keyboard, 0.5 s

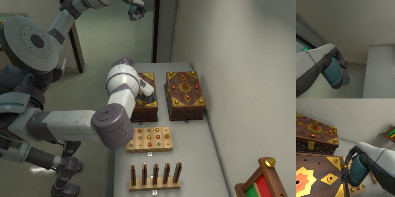R 5 951 829, 0 100 0, 90 0 -44, 5, tips 24 39 134, 29 74 136, 9 56 79. L -53 755 1364, -1 100 0, -72 -1 -69, 10, tips 24 -37 133, 26 -79 135, 9 -54 93. Base. Camera 1130, 2 74 67, 100 -2 0

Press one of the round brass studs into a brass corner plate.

R> d14 r19 w120 x5
